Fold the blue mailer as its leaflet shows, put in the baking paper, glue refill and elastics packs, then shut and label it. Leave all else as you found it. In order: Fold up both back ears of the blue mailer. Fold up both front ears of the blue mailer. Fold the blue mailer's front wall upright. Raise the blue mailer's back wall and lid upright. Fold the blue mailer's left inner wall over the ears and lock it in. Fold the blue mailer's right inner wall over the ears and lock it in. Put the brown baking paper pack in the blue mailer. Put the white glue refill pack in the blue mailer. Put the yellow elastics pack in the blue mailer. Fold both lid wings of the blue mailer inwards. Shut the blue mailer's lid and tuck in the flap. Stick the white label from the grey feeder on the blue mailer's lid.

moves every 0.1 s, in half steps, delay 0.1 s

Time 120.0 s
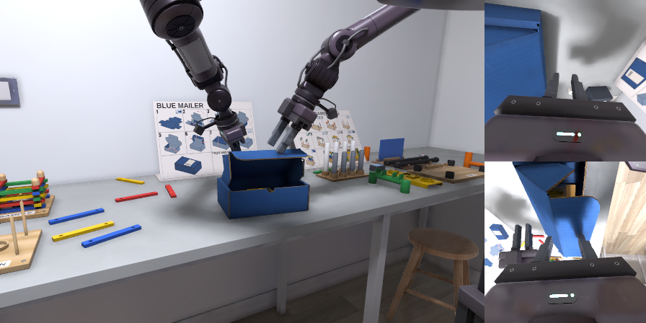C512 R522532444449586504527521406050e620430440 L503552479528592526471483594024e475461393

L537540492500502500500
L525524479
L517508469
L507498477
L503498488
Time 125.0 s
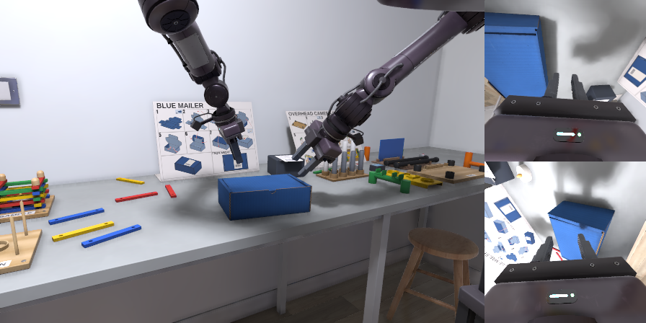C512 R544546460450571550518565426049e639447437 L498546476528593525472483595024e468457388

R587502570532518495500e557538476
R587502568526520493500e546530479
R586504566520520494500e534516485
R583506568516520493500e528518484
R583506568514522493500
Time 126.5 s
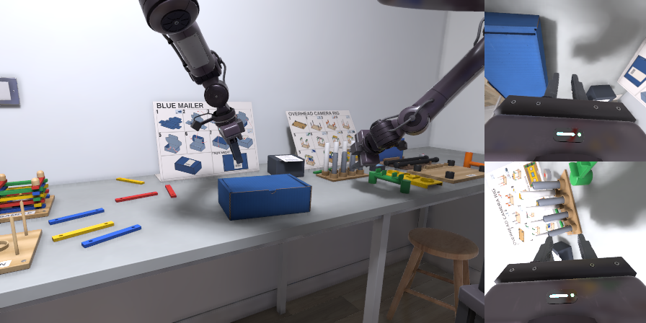C512 R598550504494550587503587450049e655456429 L498547476528593525472483595024e468457388

hold
B501500501
B506503511
B516508528
B526514544
R493502505 B531517553
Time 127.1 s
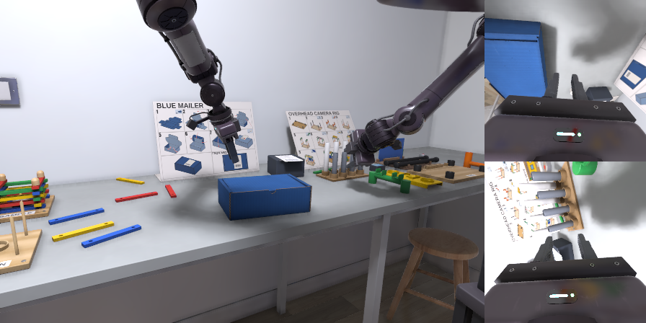C512 R587550508488549586506587451049e644456440 L489546474526593527467482593024e461457386

B530517553
B525514544
L507492489502500500500 B516508527
hold
hold
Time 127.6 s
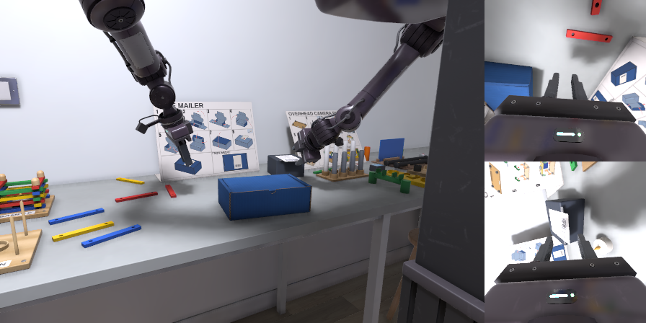C512 R549551520476550583514587452049e623456458 L457548471523592530453483587024e448457378

hold
hold
hold
hold
hold
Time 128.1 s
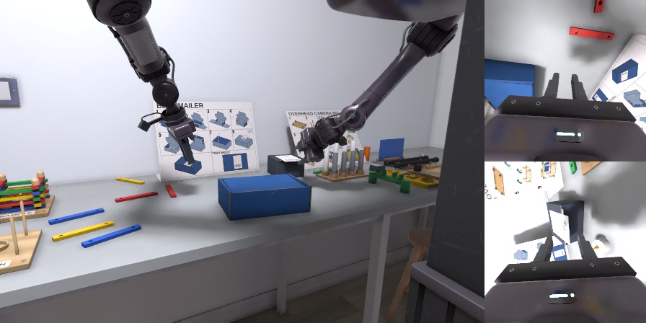C512 R552550519476550583513587452049e623456457 L460547471522593530453483587024e449457379

hold
hold
hold
hold
hold
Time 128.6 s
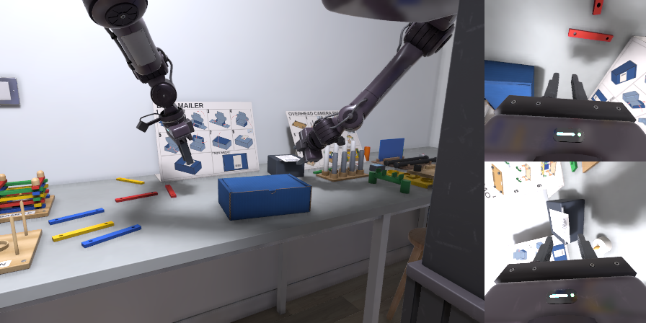C512 R552550519476550583513587452049e623456457 L460546471522593531453483587024e449457379

hold
hold
hold
R501510513500502500481
R498522526500504500500
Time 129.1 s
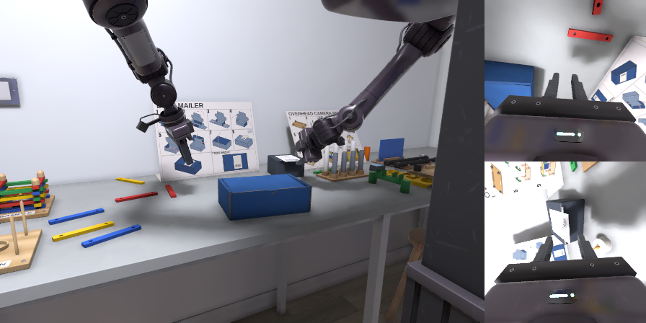C512 R552551519476550583513587452049e622457457 L460547471523593530453483587024e449457379

R495522530500504500500
R494516527
R494514525
R497512522
R499506512
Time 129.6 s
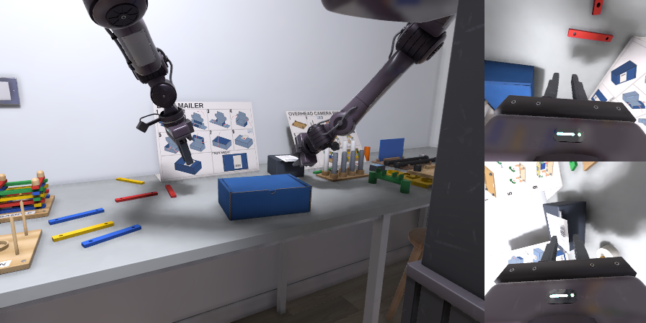C512 R550557528478550584512587452030e616462454 L460547471523593530453483587024e449457379

R502500502
hold
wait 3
R500498498
hold
R500498498
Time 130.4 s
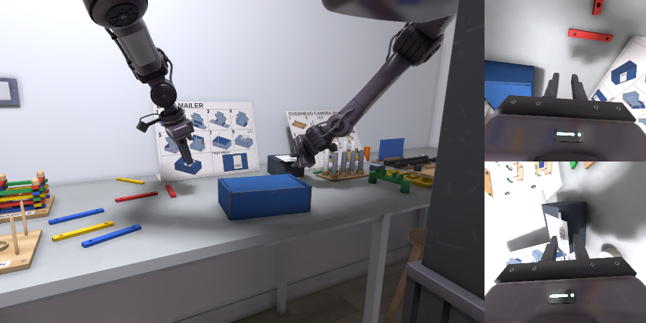C512 R549557529478550584512587452030e615463454 L460547471523593530453483587024e449457379

hold
hold
R502496498500500500470 L523496489498504498496
R502494500 L546492477497508493500
L567490468496510491500
R502494500 L580488462492512490500
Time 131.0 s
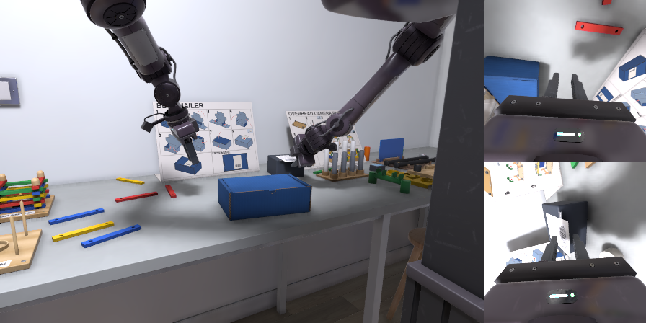C512 R549557529478550584513587452030e615462454 L468546467528592527457486589024e448458377

L589488460492514488500
R502494500 L589488460493514486500
L587488460493514486500
L583488465492514488500
R503512495 L570492472494512490500
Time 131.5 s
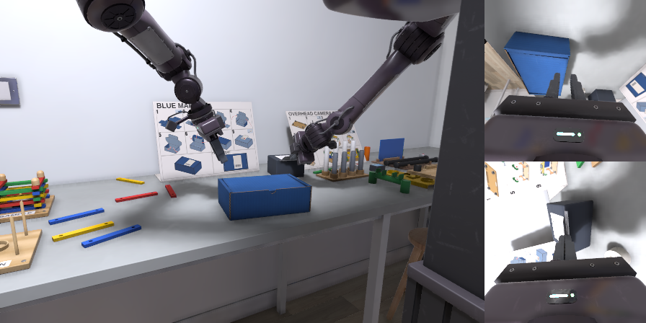C512 R549554530478548585512588453000e615462455 L492543456541590517468497595020e449460375

R503506497 L552494479495508493500
R502488498 L527496488
R502464502
R500436508 L501496496
R500424508e528454523
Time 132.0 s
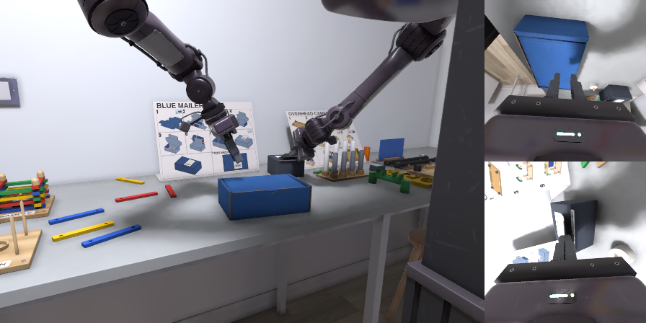C512 R549547531478550584513587452000e620457457 L498542454545589513471500596020e450461375

R499414496
R499414477
R489436448498500500500
R477462421
R470484405498498500500
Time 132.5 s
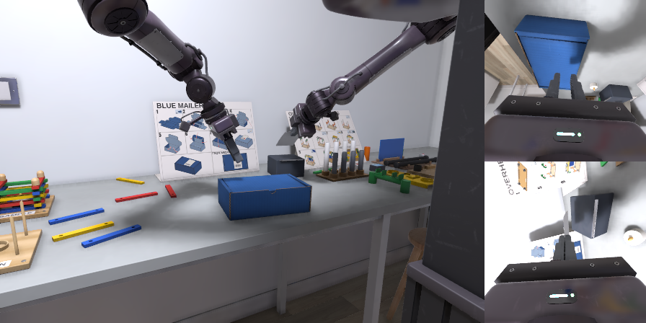C512 R546529521478551583513586451000e629447461 L498542454545589513471500596020e450461375

R466494402498498500500e485504501
R466498402496500499500e473508502
R466498402e471512500
R469498401498498500500
R468498403498498500500
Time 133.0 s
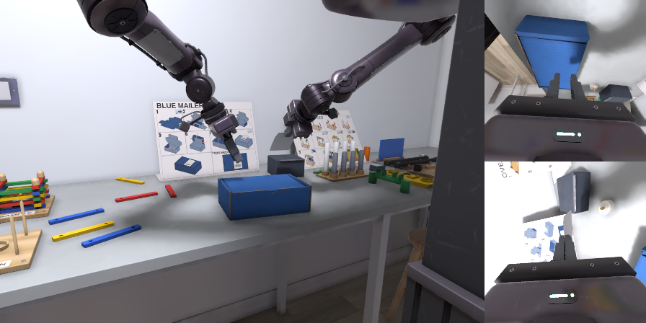C512 R537528494477553582514585449000e624449461 L498542454545588513471500596020e450461375

R468496403498500500500
R469498401496500499500
R468498403496498499500
R468498403
R468498403498500500500
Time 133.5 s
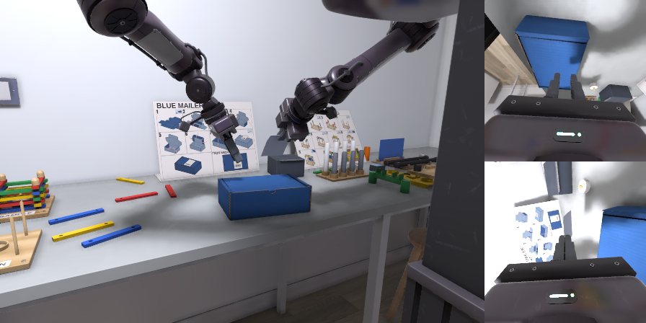C512 R527528468477555580515583447000e611454459 L498542454545588513471500596020e450461375

R470498405496500499500
R475496421
R482498441498498500500
R493500468
hold
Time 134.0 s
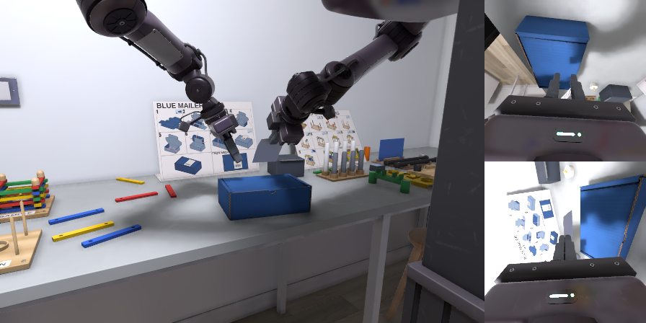C512 R521527449477557578516582445000e601460454 L498542454545588513471500596020e450461375

hold
hold
R502498498
hold
hold
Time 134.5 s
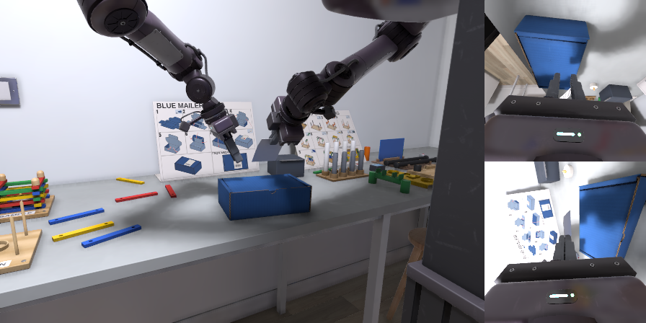C512 R521527449477558578516582445000e601460454 L498542454545588513471500596020e450461375

L501498496
hold
hold
hold
R501522504 L510500500
R500546508 L518502504
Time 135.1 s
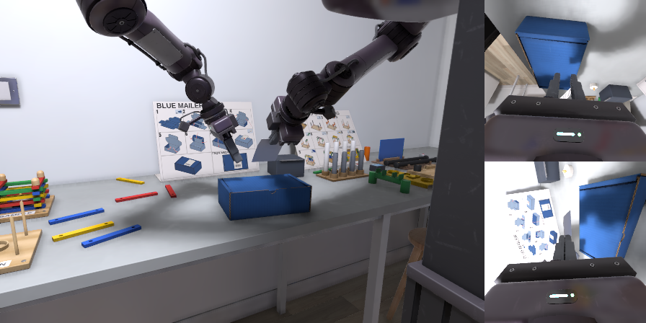C512 R521528449477558578516582445000e601460454 L498542453545588513471500596020e450461375

R501554504 L520504504
R505552497 L518502504
R508546483 L518502504500500498500
R510542472 L521502505
R508542471 L535504508
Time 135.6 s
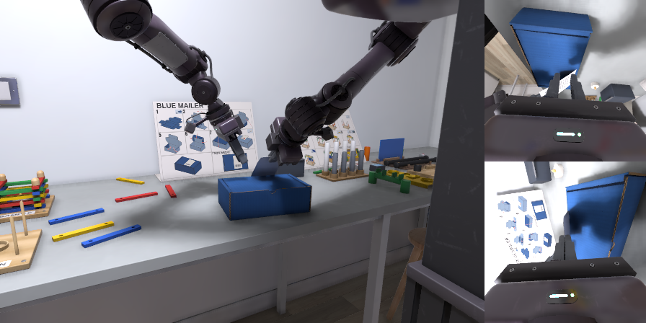C512 R522542448477557579516582445000e596465450 L503543455545588513471500596020e452463377

R509542479 L550508513
R507540485 L556514515
R506534491 L554520514
R504518493 L543526510
L529530506
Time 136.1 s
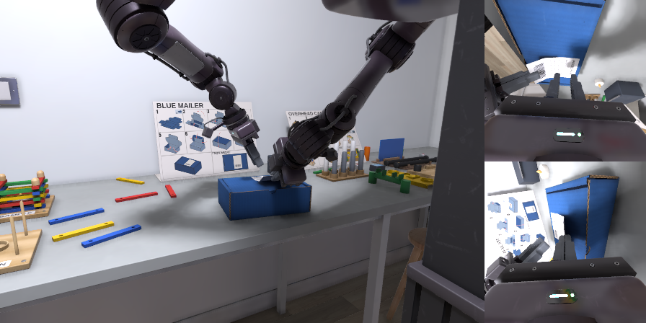C512 R523553444477557579516582445000e593469445 L515547459546588513472500596020e458467383

L516532502
L508530500
L504526499
L502522498
R502500498 L502514498
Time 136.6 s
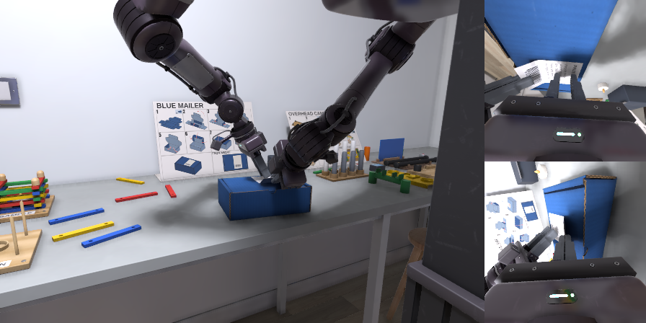C512 R523553444477557578516582445000e593469445 L518555460546588513472500596021e462470385

L502514498
hold
L503514497
hold
hold
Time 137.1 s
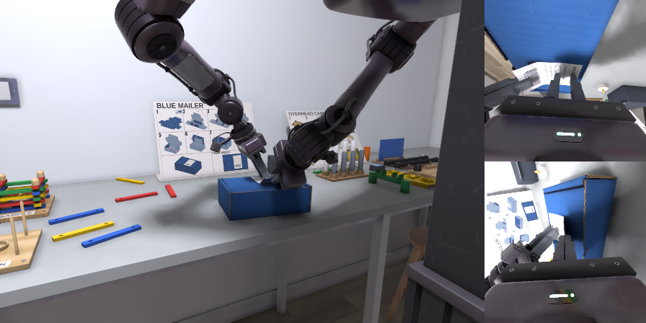C512 R523553444477557579516582445000e593469445 L518555460546588514472499596019e462470385

R502498498500500500514
hold
hold
hold
hold
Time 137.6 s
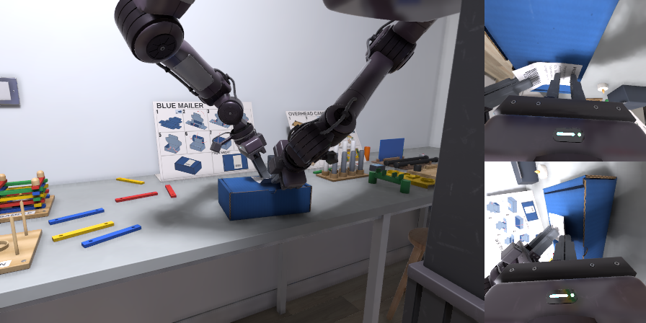C512 R523553444477557579516582445002e593469445 L518555460546588514472499596019e462470385

hold
hold
hold
R502500498
hold
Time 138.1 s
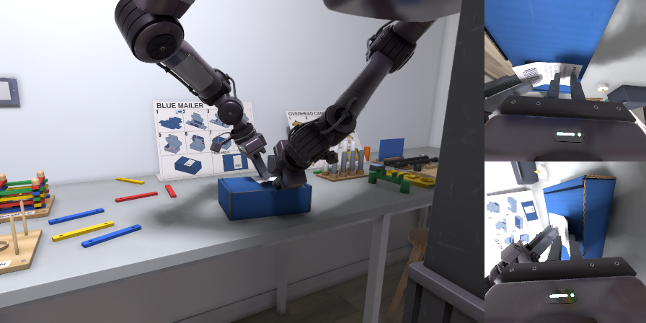C512 R523553444477557579516582445014e593469445 L518555460546588514472499596020e462470385

R506498493
R509496477
R512492464
R513488458
R519480451
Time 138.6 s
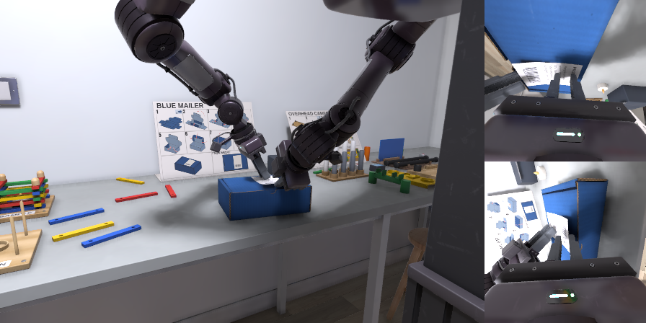C512 R525552438477557579516582445014e591469444 L518555460546588514472499596020e462470385

R529468443497504503500
R548466451494514509500 L503510497
R573472475486528517500 L503504497
R589480495480538524500 L503496497
R596482501480544526500e570492528 L503486497
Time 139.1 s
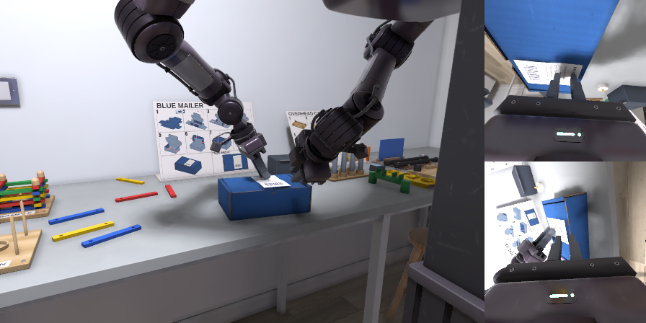C512 R538544427482562577500578437014e596467448 L518555460546588514471500596020e462470385

R590484508480544526500e587492525 L502478480499500504500
R580488520479544528500e597488524 L499480451499500506500
R567492529481544529500e597484517 L497494430498500508500
R556494533482542527500e596482509 L496508423498500510500
R546494533483534521500e586484501 L496520442496500507500
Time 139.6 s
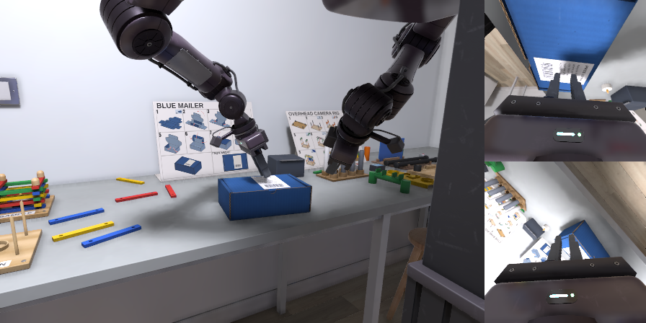C512 R559541432495573568454558433014e621463454 L518553449541590513471500596020e456469375

R535498526486524515500 L500528473
R521500517492516510500 L501522494
R509500506 L502510500
L502502500
L502490500
